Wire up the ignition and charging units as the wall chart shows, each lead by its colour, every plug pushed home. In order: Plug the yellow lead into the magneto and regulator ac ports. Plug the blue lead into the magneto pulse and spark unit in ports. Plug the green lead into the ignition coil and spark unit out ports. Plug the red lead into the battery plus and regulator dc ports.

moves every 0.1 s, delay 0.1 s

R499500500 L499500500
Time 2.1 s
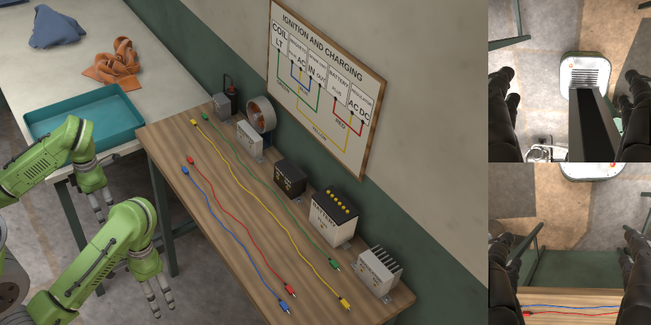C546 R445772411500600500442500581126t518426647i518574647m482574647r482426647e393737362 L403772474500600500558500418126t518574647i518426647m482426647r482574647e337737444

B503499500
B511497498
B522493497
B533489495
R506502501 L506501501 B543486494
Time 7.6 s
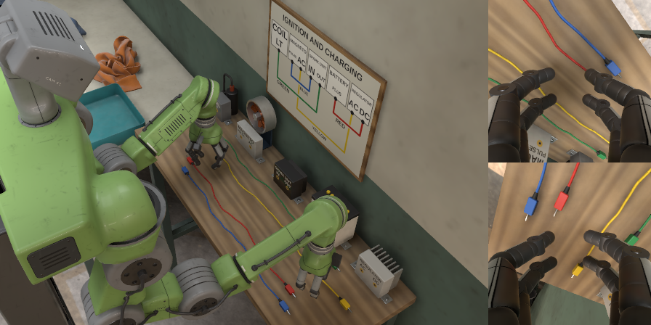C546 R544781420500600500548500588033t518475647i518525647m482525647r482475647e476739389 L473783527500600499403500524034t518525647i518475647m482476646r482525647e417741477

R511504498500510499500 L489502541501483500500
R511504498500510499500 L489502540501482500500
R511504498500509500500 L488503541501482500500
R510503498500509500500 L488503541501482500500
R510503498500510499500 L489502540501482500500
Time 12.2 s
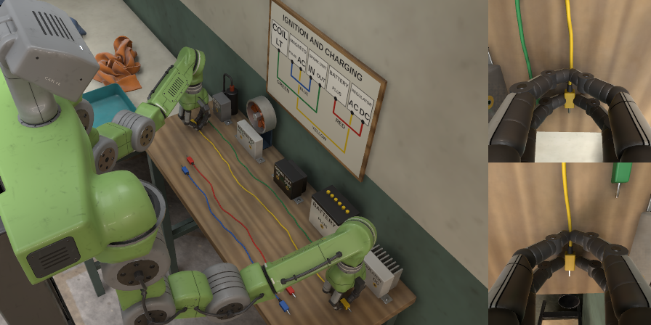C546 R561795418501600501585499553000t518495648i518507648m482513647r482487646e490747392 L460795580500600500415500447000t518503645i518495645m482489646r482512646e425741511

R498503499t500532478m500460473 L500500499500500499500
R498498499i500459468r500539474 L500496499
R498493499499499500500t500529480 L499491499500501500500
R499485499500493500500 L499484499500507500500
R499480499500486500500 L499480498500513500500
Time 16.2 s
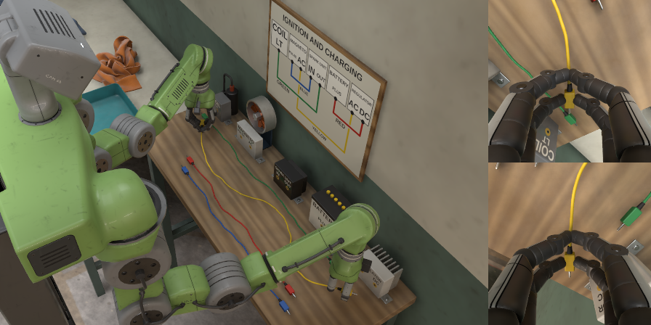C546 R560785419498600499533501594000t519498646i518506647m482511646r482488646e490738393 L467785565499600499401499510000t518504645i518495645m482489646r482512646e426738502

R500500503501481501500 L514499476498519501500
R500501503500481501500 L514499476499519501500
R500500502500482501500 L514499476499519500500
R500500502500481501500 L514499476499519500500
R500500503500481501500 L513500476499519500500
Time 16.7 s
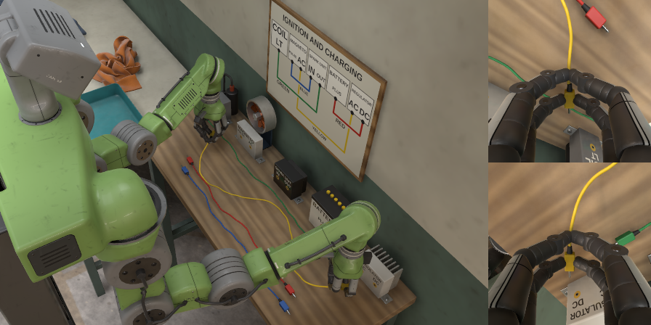C546 R560786421496600499499501600000t519498646i518506647m482511646r482488646e491736394 L475785552498600498410499544000t518504645i518495645m482489646r482512646e428738496

R501501503500481501500 L514500477499518500500
R501501502500481501500 L515500478498518501500
R501501502501482501500 L516500479499519501500
R502500502501482500500 L519502481499519500500
R502500502500482500500 L520503485499518500500
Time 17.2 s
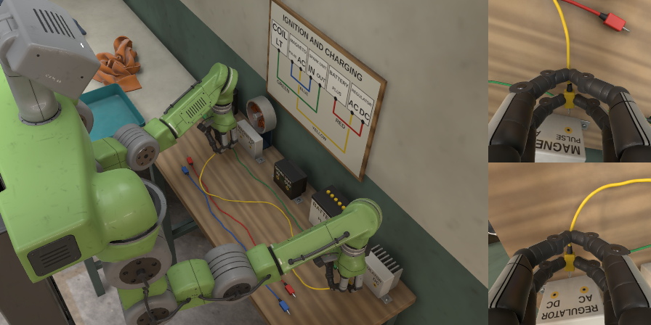C546 R560787422494600497464500593000t519498646i518506647m482511646r482488646e493733395 L483785541495600497431499573000t518504645i518495645m482489646r482512646e430737491

R504502505500486501500 L519504494499514500500
R506503507500491501500 L516506501499508500500
R504502505 L510503502
L503501501500501499500
hold
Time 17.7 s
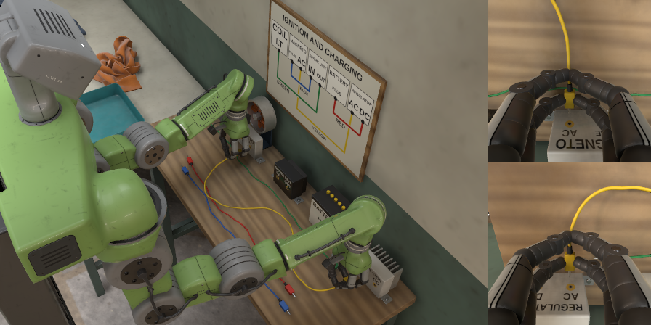C546 R563788425494600496445500583000t519498646i518507647m482511646r482488646e496732397 L493788538494600496448500585000t518504645i518495645m482489646r482512646e436735492

hold
L498498499
hold
hold
R500500501
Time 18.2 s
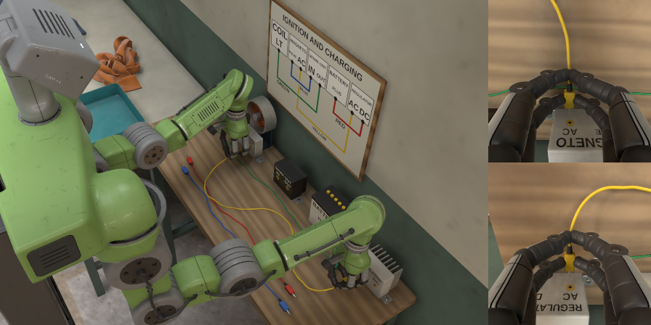C546 R563788425494600496445500583000t519498646i518507647m482511646r482488646e496732397 L492787538495600497448500586000t518504645i518495645m482489646r482512646e436736492

hold
hold
hold
hold
hold
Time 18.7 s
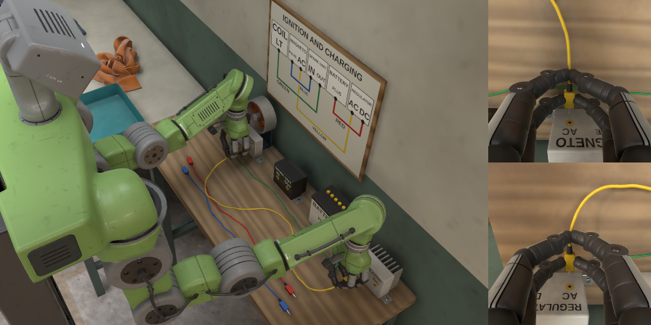C546 R563788425494600496445500583000t519498646i518507647m482511646r482488646e496732397 L492787538495600497448500586000t518504645i518495646m482489646r482512646e436736492

hold
hold
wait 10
R503499502e502501501 L503500502501500498500e501495500
R506498504500499499500 L506501504502500496500
R507498505 L507500505502500497500
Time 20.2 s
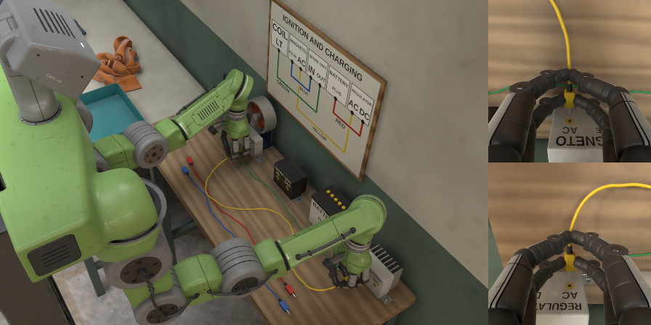C546 R564788426494600496445500583000t519498646i518507647m482511646r482488646e496732397 L494788538496600497448500586000t518504645i518495646m482489646r482512646e436735492

R506499504 L506500504
R505499503 L505499503
R504498502 L504499503
R503499502 L503499502
R504498503 L504499502
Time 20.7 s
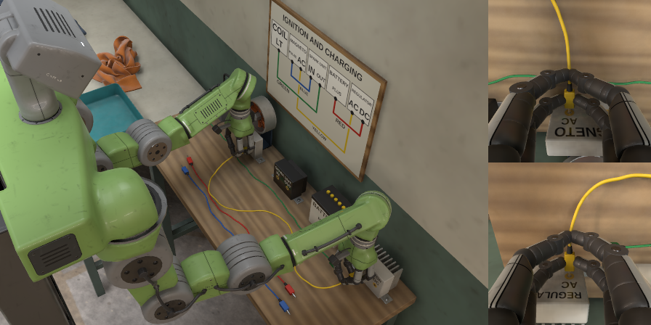C546 R567788428494600496444500583000t519498646i518506647m482511646r482488646e500731399 L497788541498600499448500586000t518504645i518495646m482489646r482512646e438734493

R506498504 L506499504
R508499505 L508499505
R509499506 L509500505
R510499506 L510499506
R510499506 L510499506
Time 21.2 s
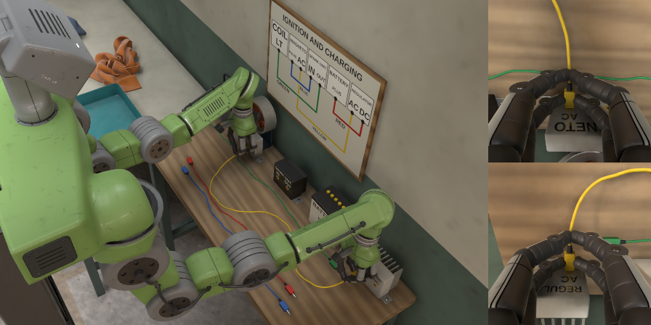C546 R569788429494600496444500583000t519498646i518506647m482511646r482488646e503730401 L499788542498600499448500585000t518504645i518495645m482489646r482512646e441733495

R509499506 L509499506
R509499506
hold
R505499503 L506500504
R502499501 L502499501
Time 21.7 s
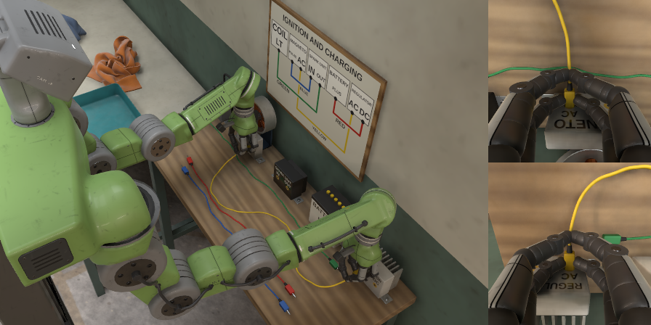C546 R570788430494600496445500583000t519498646i518506647m482511646r482488646e505729402 L499788542498600498448500585000t518504645i518495646m482489646r482512646e442733496

R500499500 L500499500
R498499499 L498500499
L499499500
R500499500 L501499500
hold
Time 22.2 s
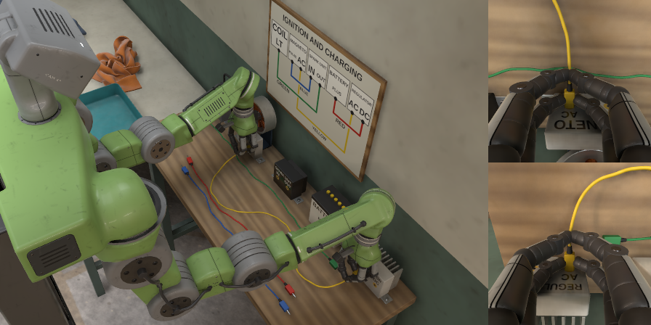C546 R570788429494600496444500583000t519498646i518507647m482511646r482488646e502730401 L499788542498600499448500586000t518504645i518495646m482489646r482512646e440734495

hold
R501499501t500525483i500462473m500465478r500535478 L501499501t500478486i500533477m500537476r500463476
Rt500507493i500482488m500483490r500518490 Lt500495495i500514491m500519490r500481490
Rt500486499i500508497m500505499r500496499 Lt500514501i500490500m500495499r500504499
Rt500481501i500519500m500514501r500487501 Lt500520501i500480501m500486500r500513500
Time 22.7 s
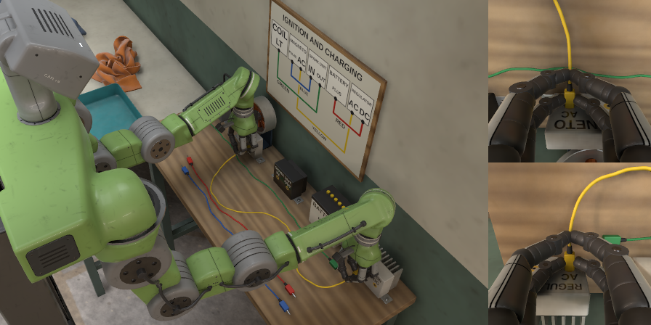C546 R570788429494600496444500583000t519496645i518506646m482512646r482487646e503730401 L499788542498600499448500586000t518506645i518495645m482488646r482513646e440733495

R500499500t500481501i500520501m500515501r500486501 Lt500518502i500479502m500485500r500514500
R498498499t500489501i500514501r500487501 L498499499i500487502m500488501r500511501
R492493494i500505500m500504500r500490500 L491494494m500496501r500504501
R485488490500501500500r500494500 L485488490500499500500i500499500
R479487489500506500500m500499500r500500501 L481486489500495500500m500501500r500499500
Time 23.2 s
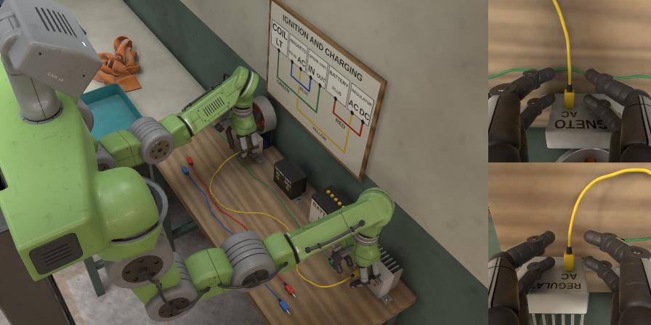C546 R568786429495600496444500583033t519475646i518525646m482526646r482471646e501730400 L498786541498600499448500585034t518525646i518475647m482474647r482526647e439734494

R478488490500511500500r500504500 L480488489500490500500
R480490491500515500500 L481491490500485500500
R481493493499517500500r500503500 L483493492500483501500
R482496494499518500500 L484495492500482501500
R481497494500519500500 L483496492500482500500
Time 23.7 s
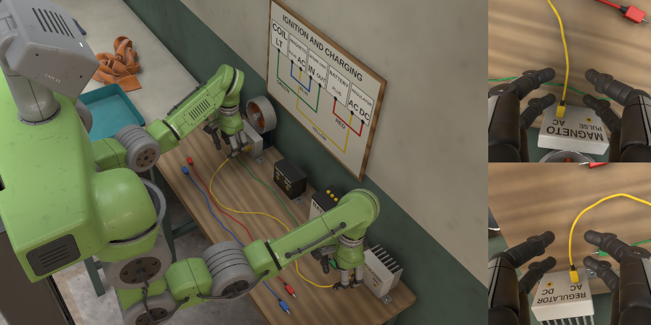C546 R558781424496600497466501594034t519475647i518525646m482525646r482474647e492732396 L488781536499600499430500571034t518525647i518475646m482474647r482525647e432735489

R480497494500519500500 L482497492500482500500
R480497494500518500500 L482497492500482500500
R480499495500518500500 L482498493499482500500
R480500496499519500500 L482500493499482501500
R480500496499518500500 L483500493500482501500
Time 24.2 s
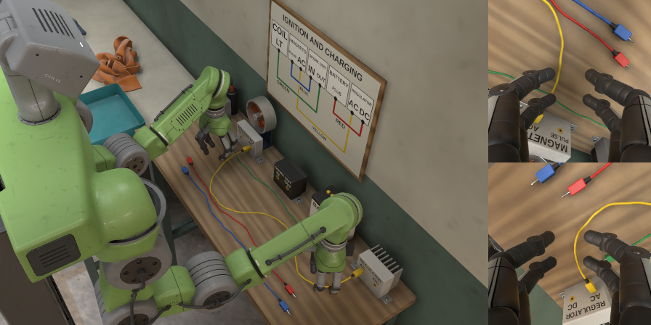C546 R548780421496600499500501600034t519475647i518525646m482525646r482474647e483736392 L479780532500600499410500544034t518525647i518475646m482474647r482525647e424738484

R481500496500518499500 L483500493500482500500
R480500496500518499500 L482500492500482500500
R479500495500518500500 L482499493500482500500
R480500495500518500500 L482499493500482500500
R481500496500518500500 L482500493500482501500
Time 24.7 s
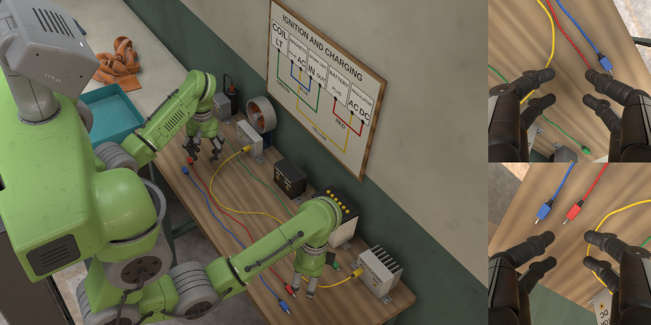C546 R537780419498600500534501594034t519475647i518525646m482525646r482475647e473740388 L470780528500600499401500511034t518525647i518475646m482474647r482525647e417741479

R481501497500518500500 L483502493500483501500
R481503496499518500500 L483504493500483500500
R481505496500518500500 L483506493500482500500
R482508496500519499500 L484507493500482500500
R485512496500519499500 L487511494500482500500
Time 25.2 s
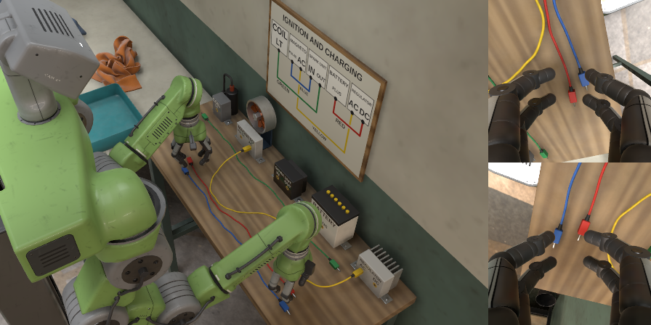C546 R528781417499600500563500577034t519475647i518525646m482525646r482475647e464744385 L461782525500600500402500478034t518525647i518475646m482474647r482525647e411745473

R488515497500518500500 L490515496500482500500
R493517498500518500500 L495517498500482500500
R497517499499516500500 L497516499500484501500
R499511499500510500500 L499510499500490500500
R499503500 L499503499500496500500
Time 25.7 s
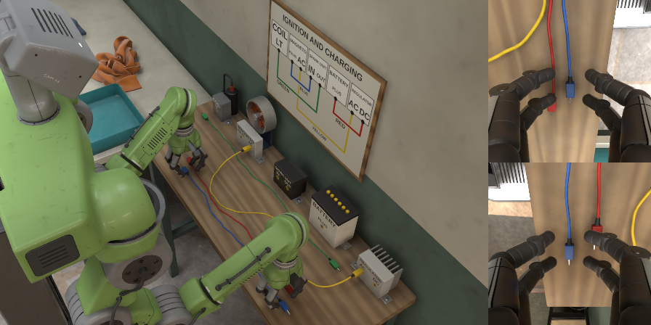C546 R524790416500600500584500554034t519475647i518525646m482525646r482475647e460753382 L458790524500600500414500449034t518525647i518475646m482474647r482525647e408752471

hold
hold
hold
hold
L500500500
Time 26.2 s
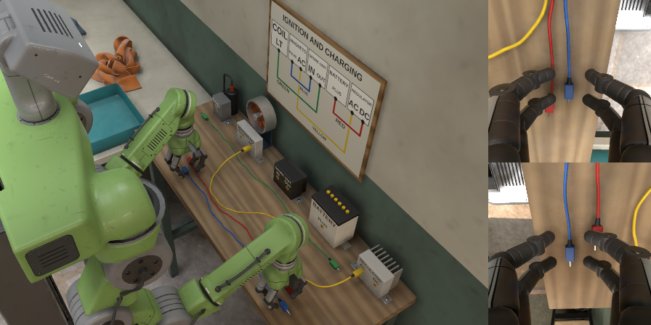C546 R523790416500600500585500553034t519475647i518525646m482525646r482475647e459754382 L458790523500600500415500448034t518525647i518475646m482474647r482525647e408753471

L500500500
L500500500
hold
hold
hold
R499504499t500504500i500496500m500496500r500505500 L498503500t500495500i500505500m500505500r500495500
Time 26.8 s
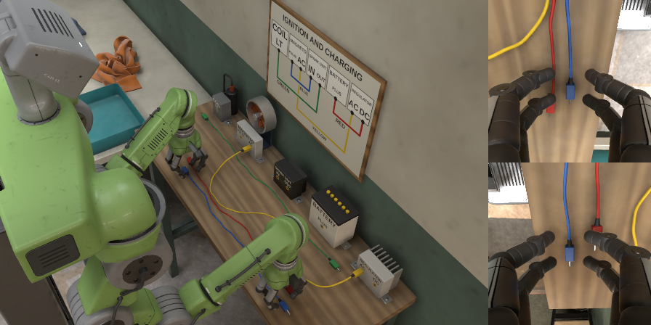C546 R523790416500600500585500553034t519475647i518525646m482525646r482475647e459754382 L458790524500600500415500448034t518525647i518475646m482474647r482525647e408753471

R499508499t500507498i500490498m500490498r500511497 L497507501
R499510499t500501500i500499500m500499500r500502500 L497510501t500495500m500505500r500495500
R498510499t500503499i500496499m500496499r500505498e496503498 L498510500t500496500i500504500m500505500r500495500e497503497
R498509499t500511497i500485495m500485495r500516495e496502498 L498508500t500493498i500510497m500510497r500489497e498501498
R499507499t500502500i500497500m500497500r500504500e498502499 L498506500t500498500i500501500m500502500r500498500e498501498
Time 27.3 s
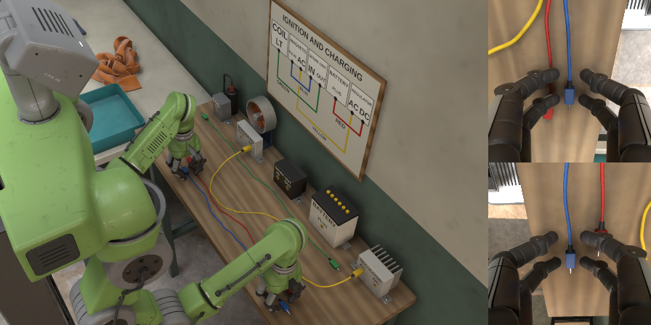C546 R523794416500600500585500553022t519481646i518519645m482519645r482482645e458756382 L457795524500600500415500448022t518519646i518481646m482481646r482519647e407755470

Rt500496502i500505502m500505502r500494502 L499504500t500495499i500507498m500507498r500493498
R499501499m500508503r500490503 Lt500502501i500497501m500497501r500504501
Rt500494502m500507503r500490503 Li500498501m500497501
R499502499499500500500t500495501i500503501m500506502r500492502 Lt500503502m500496502r500505502
Rt500495501 Lt500503502i500498501m500496502r500505502
